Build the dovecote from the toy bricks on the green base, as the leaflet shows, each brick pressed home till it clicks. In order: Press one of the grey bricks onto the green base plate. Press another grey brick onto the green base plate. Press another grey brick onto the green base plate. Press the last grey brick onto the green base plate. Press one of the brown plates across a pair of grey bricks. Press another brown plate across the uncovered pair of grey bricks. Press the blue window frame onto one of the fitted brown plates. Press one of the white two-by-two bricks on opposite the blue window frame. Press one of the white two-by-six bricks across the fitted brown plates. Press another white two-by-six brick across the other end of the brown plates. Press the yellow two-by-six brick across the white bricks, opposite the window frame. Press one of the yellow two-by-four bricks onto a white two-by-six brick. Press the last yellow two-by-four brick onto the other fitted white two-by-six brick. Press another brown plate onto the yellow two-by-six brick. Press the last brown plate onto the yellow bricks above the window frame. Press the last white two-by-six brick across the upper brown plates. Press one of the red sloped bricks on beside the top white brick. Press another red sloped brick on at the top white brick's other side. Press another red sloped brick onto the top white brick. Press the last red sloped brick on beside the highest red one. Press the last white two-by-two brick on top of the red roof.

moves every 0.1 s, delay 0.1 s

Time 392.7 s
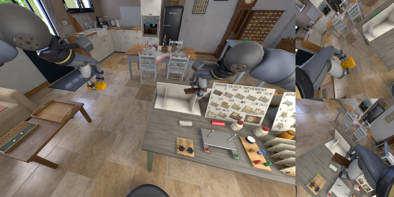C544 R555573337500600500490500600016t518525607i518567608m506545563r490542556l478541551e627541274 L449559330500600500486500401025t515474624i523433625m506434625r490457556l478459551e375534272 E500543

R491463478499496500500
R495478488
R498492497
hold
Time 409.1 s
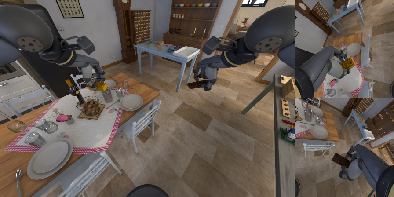C544 R552560330500600499486501599016t517525607i517567608m506545562r490543556l478542551e627535272 L449560331500600500486500401025t515475624i524434625m505434625r490457556l478459551e376533272 E500543

B571494418
B570494420
Lt502466487 B568494424
B565495427
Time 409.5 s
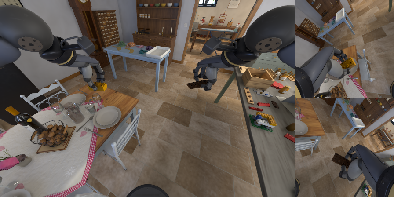C544 R552560330500600499486501599016t517525607i517567608m506545562r490543556l478542551e625535272 L449560331500600500486500401025t515475624i524434625m505434625r490457556l478459551e374533264 E500543

B561495431
B557495435
B553496440
B549496446
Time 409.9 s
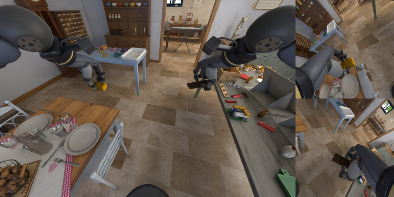C544 R552560330500600499486501599016t517525607i517567608m506545562r490543556l478542551e626535272 L449560331500600500486500401025t514474624i524434625m505434625r490457556l478459551e376533272 E500543

L500499498 B544497451
L499499498 B539497458
R499499499 B533498465
R499499498 B527498471
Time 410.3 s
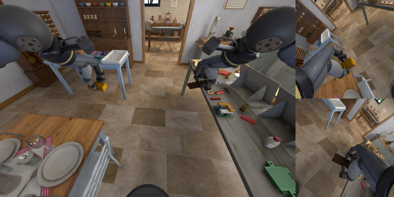C544 R552560330500600499486501599016t517525607i517567608m506545562r490543556l478542551e626535272 L449560330500600500486500401025t514474624i524434625m505434625r490457556l478459551e375533271 E500543

B521498479
L499499497 B515499486
R499499498 B509499493
R498499498
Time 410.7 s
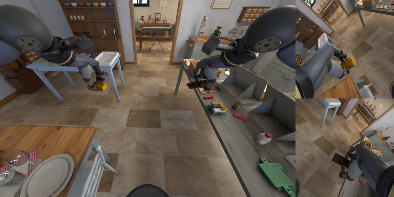C544 R552560330500600499486501599016t517525607i517567608m506545562r490543556l478542551e625535272 L449560330500600500486500401025t514474624i524434625m505434625r490457556l478459551e375533271 E500543

hold
hold
hold
hold
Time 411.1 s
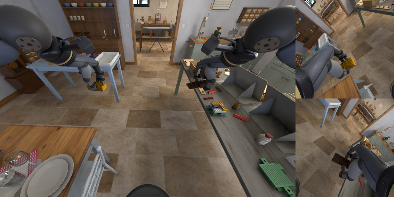C543 R552560330500600500486500599016t517525607i517567608m506545562r490543556l478542551e626535273 L449560330500600500486501401025t514474624i524434625m505434625r490457556l478459551e376534272 E500543

hold
hold
L499500499
hold
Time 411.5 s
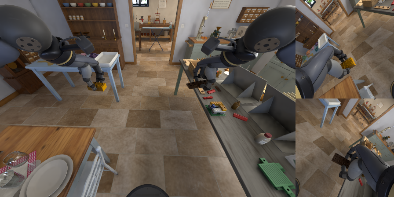C544 R552560330500600499486501599016t517525607i517567608m506545562r490543556l478542551e626535273 L449560330500600500486500401025t514474624i524434625m505434625r490457556l478459551e375534272 E500543

hold
B501500500
B504500499
B510500499
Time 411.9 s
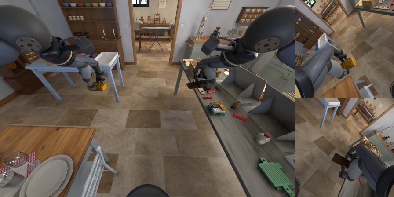C543 R552560330500600500486500599016t517525607i517567608m506545562r490543556l478542551e626535273 L449560330500600500486501401025t514474624i524434625m505434625r490457556l478459551e375534272 E500543

B518500499
B525500501
B532500503
B539501503
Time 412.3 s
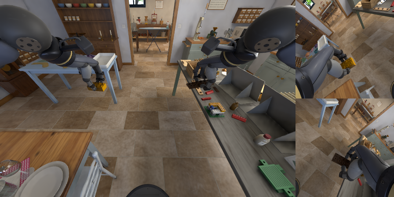C543 R552560330500600500486500599016t517525607i517567608m506545562r490543556l478542551e626535273 L449560330500600501486501401025t514474624i524434625m505434625r490457556l478459551e375534272 E500543

B545501501
B550501498
B555501496
B560501495
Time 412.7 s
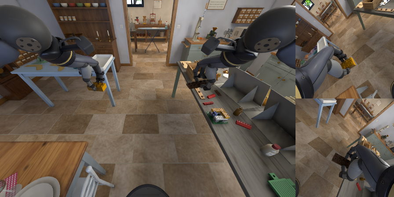C543 R552560330500600500486500599016t517525607i517567608m506545562r490543556l478542551e626535271 L449560330500600501486501401025t514474624i524434625m505434625r490457556l478459551e375534269 E500543

B564501493
B567501491
B570501490
B572501488
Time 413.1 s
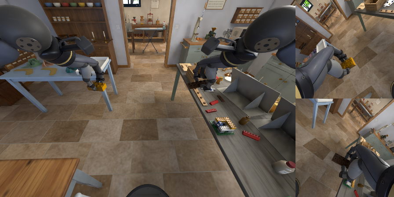C544 R552560330500600500486500599016t517525607i517567608m506545562r490543556l478542551e626535273 L449560330500600500486500401025t514474624i524434625m505434625r490457556l478459551e375534272 E500543

B573500487
B573500486
B573500487
B572500488
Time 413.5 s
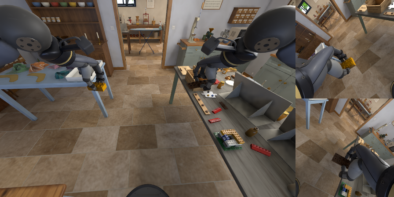C544 R552560330500600499486501599016t517525607i517567608m506545562r490543556l478542551e626535273 L449560330500600500486500401025t514474624i524434625m505434625r490457556l478459551e375534271 E500543

B571500487
B568500488
B565500488
B561500489
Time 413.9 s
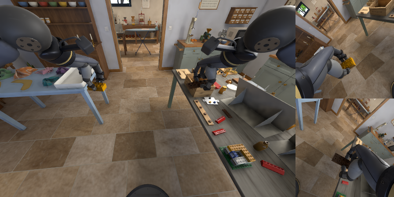C544 R552560330500600499486501599016t517525607i517567608m506545562r490543556l478542551e626535269 L449560330500600500486500401025t514474624i524434625m505434625r490457556l478459551e375534267 E500543

Ri502489494 B557500490
B552500491
B546500492
B540500493
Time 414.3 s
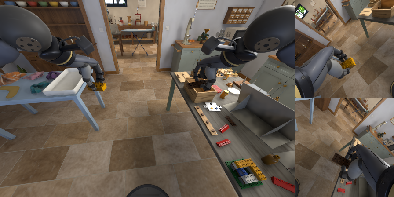C544 R552560330500600499486501599016t517525607i517567608m506545562r490543556l478542551e626535272 L449560330500600500486500401025t514474624i524434625m505434625r490457556l478459551e375534271 E500543

B533500494
B527500495
B520500496
B513500498
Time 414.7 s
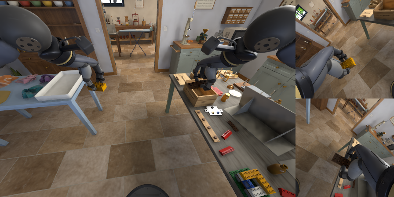C544 R552560330500600499486501599016t517525607i517567608m506545562r490543556l478542551e626535272 L449560330500600500486500401025t514474624i524434625m505434625r490457556l478459551e375534271 E500543

Li497517494
B501500498
B501500492
B504500484
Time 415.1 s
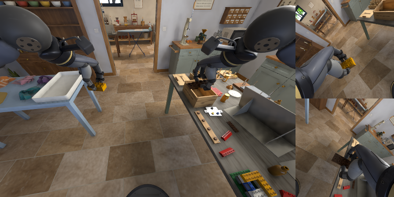C543 R552560330500600500486501599016t517525607i517567608m506545562r490543556l478542551e626535273 L449560330500600500486500401025t514474624i523434625m505434625r490457556l478459551e376534272 E500543

B506500476
L502501504 B507500468
R502501502 B508500460
B509500454
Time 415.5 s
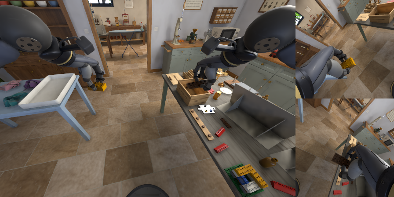C544 R552560330500600499486501599016t517525607i517567608m506545562r490543556l478542551e626535272 L449560330500600500486500401025t514474624i523434625m505434625r490457556l478459551e376534271 E500543

B511500448
B512499442
R501500500 L501500501 B514499436
B515499431
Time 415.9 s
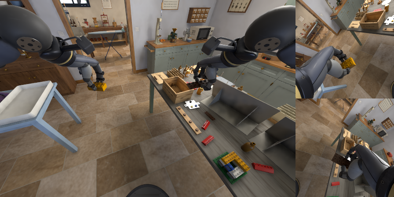C544 R552560330500600500486501599016t517525607i517567608m506545562r490543556l478542551e626535273 L449560331500600500486500401025t514474624i523434625m505434625r490457556l478459551e376534272 E500543

B516499427
B516499423
Lm500515494 B517499420
B517499417
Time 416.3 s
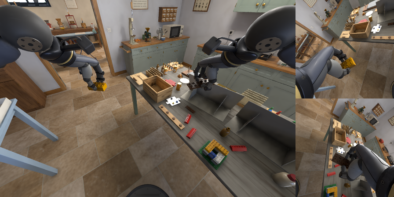C544 R552560330500600499486501599016t517525607i517567608m506545562r490543556l478542551e626535272 L449560331500600500486500401025t514474624i523434625m505434625r490457556l478459551e376533272 E500543

L501500500 B518499415
B518498414
B519498413
B518498414
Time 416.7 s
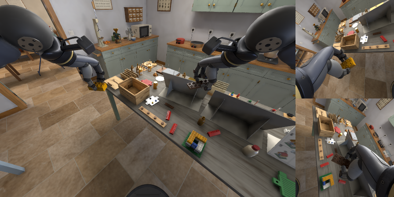C544 R552560330500600499486501599016t517525607i517567608m506545562r490543556l478542551e624535275 L450560331500600500486500401025t514474624i523434625m506434625r490457556l478459551e374533267 E500543

R501500499 B518498415
B518498417
B518498420
B516499423
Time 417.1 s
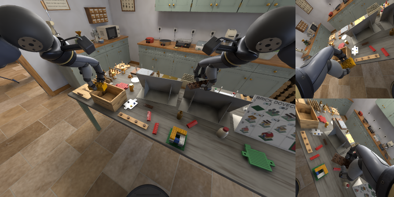C544 R552560330500600499486501599016t517525607i517567608m506545562r490543556l478542551e624535275 L449560331500600500486500401025t514474624i523434625m506434625r490457556l478459551e374533267 E500543

B515499426
B515499430
B515499434
B513499440
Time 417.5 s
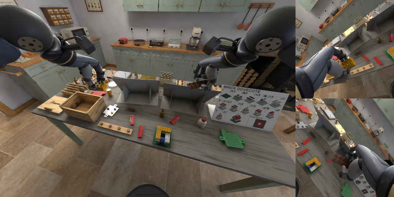C544 R552560330500600499486501599016t517525607i517567608m506545562r490543556l478542551e626535272 L449560331500600500486500401025t514474624i523434625m506434625r490457556l478459551e376533272 E500543

L499500500 B511499446
R499500500 B510499452
B509499458
R499499499 B508499465
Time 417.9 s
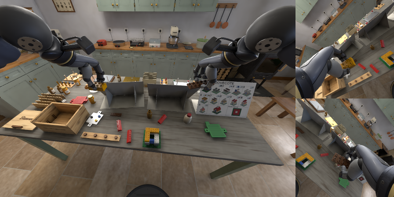C544 R552560330500600499486501599016t517525607i517567608m506545562r490543556l478542551e625535274 L449560331500600500486500401025t514474624i523434625m506434625r490457556l478459551e375533269 E500543

L499500499 B506499473
B504499480
B503499487
R498499499 L498499498
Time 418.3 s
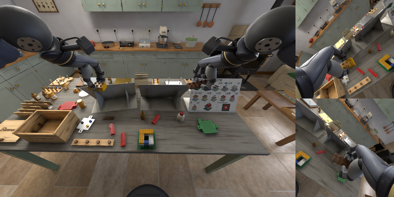C544 R552560330500600499486501599016t517525607i517567608m506545562r490543556l478542551e626535272 L449560330500600500486500401025t514474624i523434625m506434625r490457556l478459551e375534272 E500543

hold
hold
L500500500
hold
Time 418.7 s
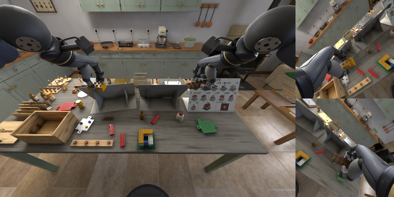C544 R552560330500600499486501599016t517525607i517567608m506545562r490543556l478542551e626535273 L449560330500600500486500401025t514474624i523434625m506434625r490457556l478459551e375534272 E500543

hold
L511515498500507500500 B500500500
L522531497500514500500
L530544496500519500500
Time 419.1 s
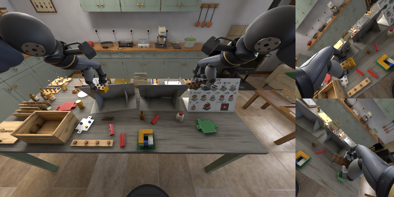C544 R552560330500600500486501599016t517525607i517567608m506545562r490543556l478542551e626535273 L452564330500600500480500402025t514474624i523434625m506434625r490457556l478459551e375534272 E500543

L535549496500522500500
L537552495500524500500e508517518
L537553495500524500500e510518520
L537553495500524500500e513521523
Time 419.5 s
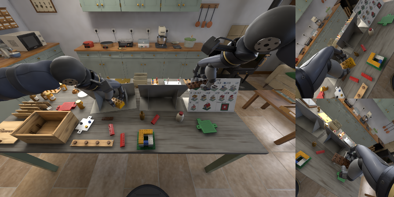C544 R552560330500600499486501599016t517525607i517567608m506545562r490543556l478542551e626535273 L469588328499600500445500416025t514474624i523434625m506434626r490457556l478459551e379543281 E500543

L536553495500524499500e517523524
L535554495500524499500e517523523
L535554495500524499500
L535554495500524500500
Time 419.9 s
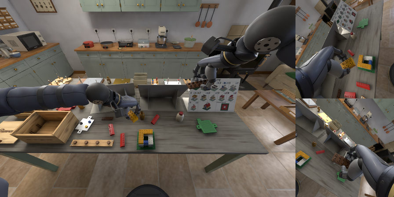C544 R552560330500600499486501599016t517525607i517567608m506545562r490543556l478542551e626535273 L484610326500600500420500441025t514474624i523434625m506434626r490457556l478459551e387553292 E500543

L535554496501524500500
L534555496500524499500e532526523
L533556496500524499500
L530554496501523499500
